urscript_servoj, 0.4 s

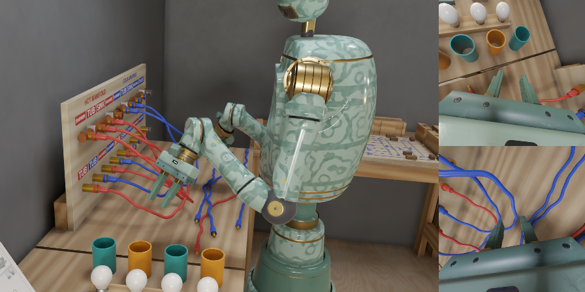R joints 3 9 -40 130 26 -136 136, 352 -142 922, 50 -23 -84, -74 -61 -28, 35. L joints 8 17 -14 128 40 -140 126, 409 308 952, 41 41 -81, 85 -50 17, 35. Torso joints 394. Base. Camera 165 1324 1460, 9 -94 -32, -99 -11 6
servoj([0.0491, 0.1507, -0.6966, 2.2753, 0.4471, -2.3811, 2.3773]) # right
rq_move(173) # right
servoj([0.1415, 0.2950, -0.2511, 2.2393, 0.6950, -2.4501, 2.2041]) # left
rq_move(173) # left
set_torso([0.394])
set_base([0.000, 0.000, 0.0000])

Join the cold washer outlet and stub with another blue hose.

servoj([-0.2030, 0.1243, -0.5091, 2.3076, 0.2576, -2.3766, 2.5129]) # right
servoj([-0.1200, 0.2027, -0.1901, 2.2798, 0.5083, -2.4353, 2.4815]) # left
set_base([0.000, 0.000, -0.0001])
